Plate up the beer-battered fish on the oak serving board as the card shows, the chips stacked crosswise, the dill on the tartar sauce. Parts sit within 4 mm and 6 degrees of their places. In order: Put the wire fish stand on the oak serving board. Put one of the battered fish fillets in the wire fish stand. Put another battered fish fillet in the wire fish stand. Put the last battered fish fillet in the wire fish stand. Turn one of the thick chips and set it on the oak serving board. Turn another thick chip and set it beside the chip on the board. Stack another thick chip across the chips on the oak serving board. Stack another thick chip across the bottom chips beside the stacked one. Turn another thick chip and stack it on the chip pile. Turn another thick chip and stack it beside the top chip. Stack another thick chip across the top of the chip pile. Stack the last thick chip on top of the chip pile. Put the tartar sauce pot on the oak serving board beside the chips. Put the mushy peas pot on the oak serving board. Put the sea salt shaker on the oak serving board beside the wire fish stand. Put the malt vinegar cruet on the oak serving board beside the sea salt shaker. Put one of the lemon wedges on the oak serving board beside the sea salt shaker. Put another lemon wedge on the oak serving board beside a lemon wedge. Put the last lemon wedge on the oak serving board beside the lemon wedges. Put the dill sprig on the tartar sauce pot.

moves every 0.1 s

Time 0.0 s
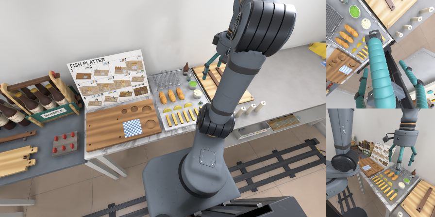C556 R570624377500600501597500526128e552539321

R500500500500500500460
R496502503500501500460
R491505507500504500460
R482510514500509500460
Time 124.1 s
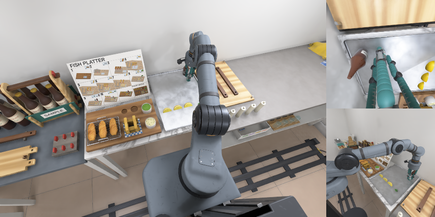C556 R553689443501600507580504441033e549600381

R500499500
R498491499
R494483497500500499493
R479480487500500499504
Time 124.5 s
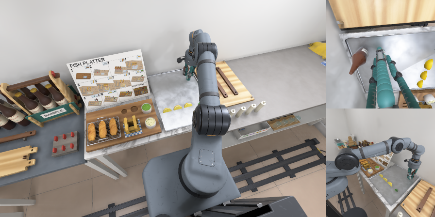C556 R551686442501600507580503441033e548596380

R463483475499500500500
R452488468e479464483
R449493465498500500500e476473483
R449496464e472476484
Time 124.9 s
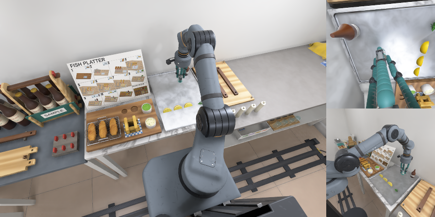C556 R535681432502600507580503441033e539580373

R448497465498500501500
R447497465
R448496464498499500500
R448496465497499500500
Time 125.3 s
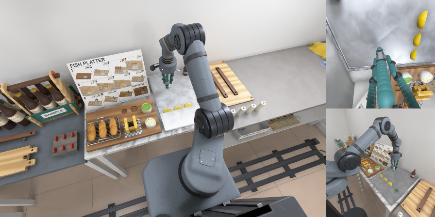C556 R509679415501600506581502441033e525571366

R448496465
R448497465498500501500
R448496465
R448496466
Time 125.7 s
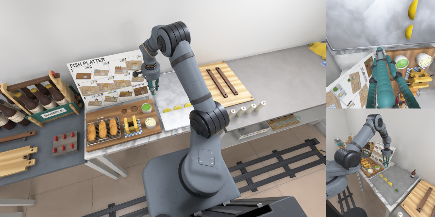C556 R486678400500600503581502441033e511567359

R447496466498500500500
R447497466
R448497466
R448497465499499501500
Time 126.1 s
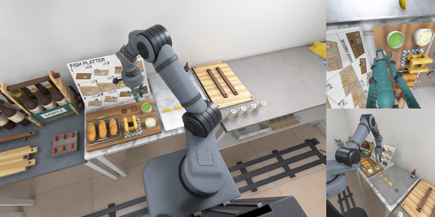C556 R462676385501600501581500441033e495567351

R450499467e470507483
R459508473499500500500
R471515481
R485516492
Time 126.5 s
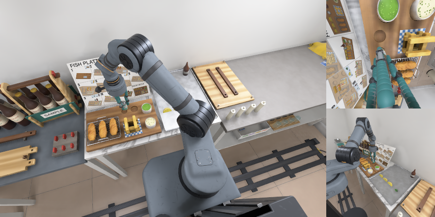C556 R446678374501600500581499441033e483571345

R496513498
R501506500
hold
hold
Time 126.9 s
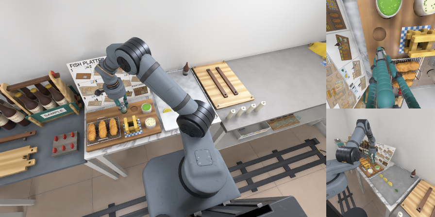C556 R443683372500600500581500441033e481573345

R500500500
hold
hold
hold
R499501499503498495500
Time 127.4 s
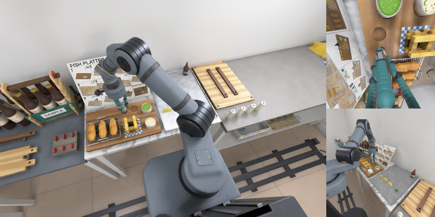C556 R443683373500600500581500441033e481573345

R497502499506497491500
R496506499505498493500
R498510499502500497500
R501510500
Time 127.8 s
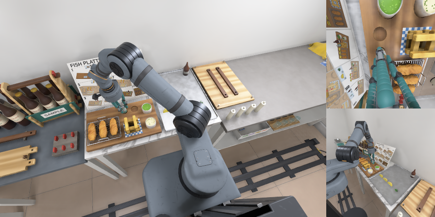C556 R443685372510599505582495444033e475576343

R501507501500500500500
R500504500
hold
hold
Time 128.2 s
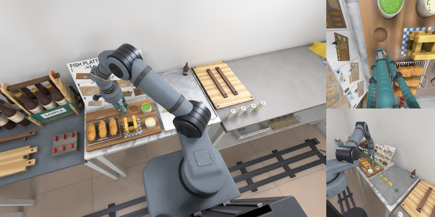C556 R442687372510599506582495443033e474577344

R499500501
hold
hold
R500500500
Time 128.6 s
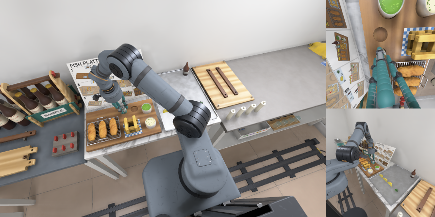C556 R442687372510599505582495443033e474577344

R500501500500500500515
hold
hold
hold
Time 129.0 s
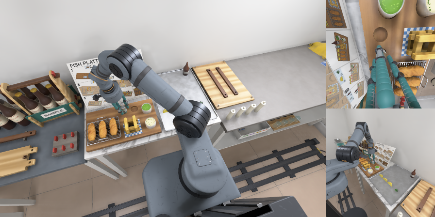C556 R442687372510599505582495443044e474577344

hold
hold
R500492500500500500510
R502483500
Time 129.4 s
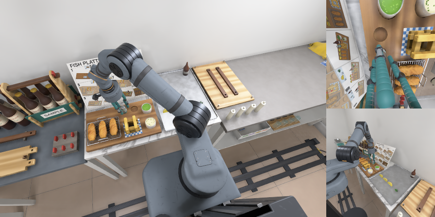C556 R442685372510599506582495443050e475576343

R509471505
R517462512
R530466523501500501500
R541476531503500501500
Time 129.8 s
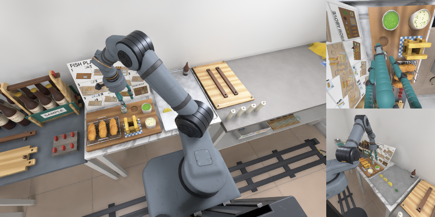C556 R452670380508599507582497443058e484567344

R548485535503500500500
R549491536503499500500
R548493536503499501500
R548493536503500501500
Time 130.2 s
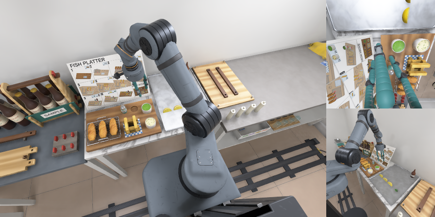C556 R474666395507599512583501444058e500561349

R548492536503500501500
R548493536504500500500
R548493536504500500500
R548493536503500501500
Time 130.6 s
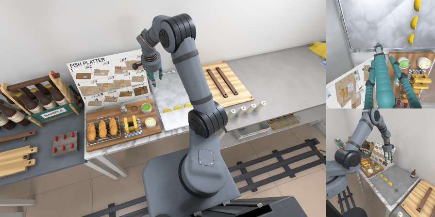C556 R495663411506598517583505445058e515560354

R548492537503500501500
R548492537504500501500
R547493536504500501500
R548492536504500501500
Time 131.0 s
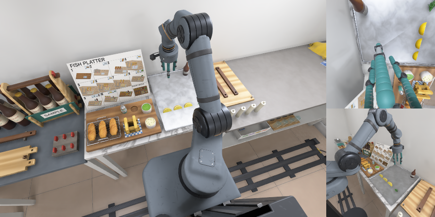C556 R517659427504597522583509445058e528561359

R548492537504500501500
R548493537504500501500
R547495537504499501500
R546499537504500500500
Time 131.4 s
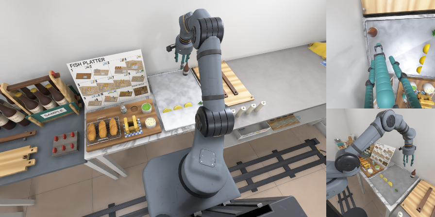C556 R538657443502596527583513446058e540567366

R537509533503500500500
R525517526
R512518517502500500500
R503513508
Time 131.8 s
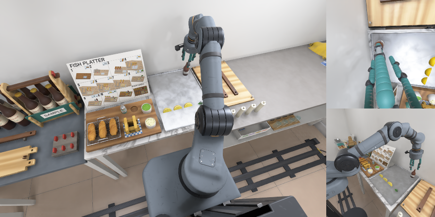C556 R548663452502596529583514447058e546578373

R500506503
R499502500
hold
hold
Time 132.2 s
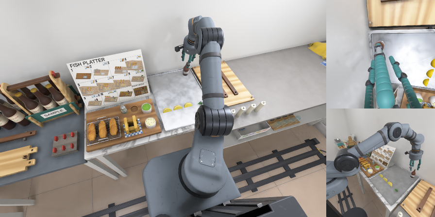C556 R548664453502596529583515447058e546578374

hold
R500509503
R500519507
R499525509
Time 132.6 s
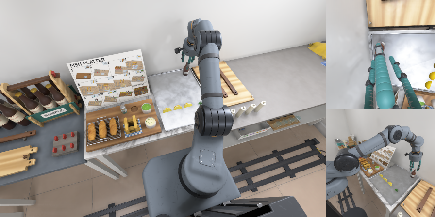C556 R548670455502596529583515447058e546582376

R499526509500500500500
R500526508
R501525508
R500521507
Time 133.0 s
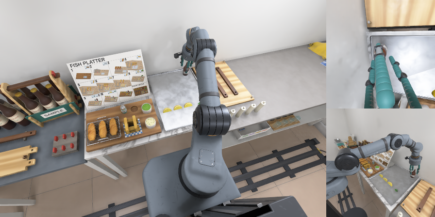C556 R548681458502596529583514446058e546592380

R500515505
R500507503
hold
hold
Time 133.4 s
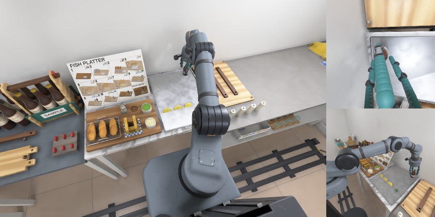C556 R548684459502596529583515447058e545596381

R500500500
R500500500500500500479
hold
hold
hold
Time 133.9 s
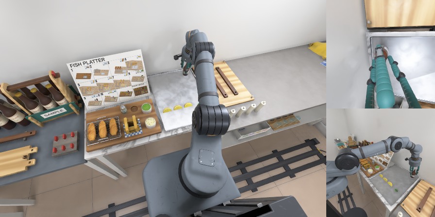C556 R548684459502596529583515447047e545596381

hold
hold
R500499500
R499491499
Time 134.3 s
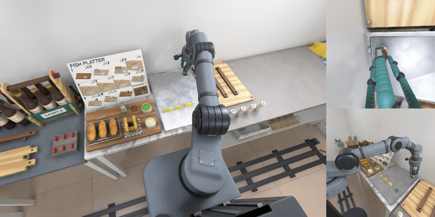C556 R548684459502596529583515447046e545596381

R496482497
R485477486e497471489
R472476473e491459482
R463482463
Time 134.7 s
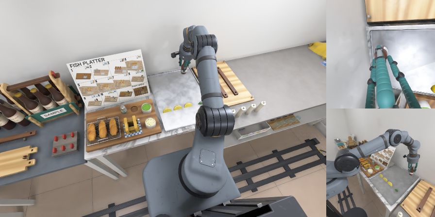C556 R543676454502596529583515447044e543584375

R457489458499500500490
R454494457
R456495457
R456495457
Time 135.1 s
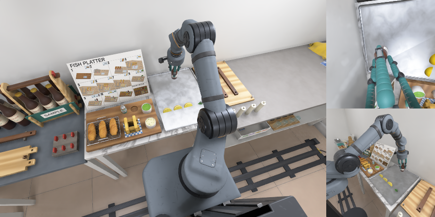C556 R522671435502595530583515446044e534569365

R456495457
R455495458
R455495458
R456495458
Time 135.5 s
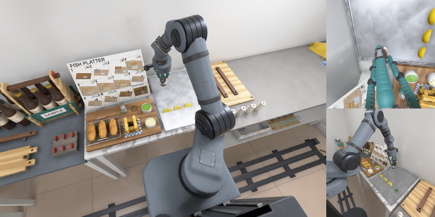C556 R502669416502596529583515446044e522560355

R456495458
R456495458
R455494458
R455494458
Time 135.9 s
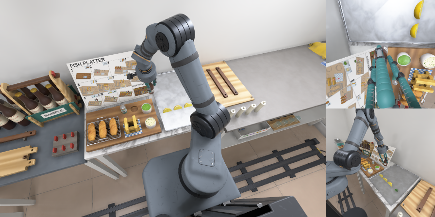C556 R482667398502596529583515446044e510556344

R456496458e476499478
R456500458
R459507460
R470518472
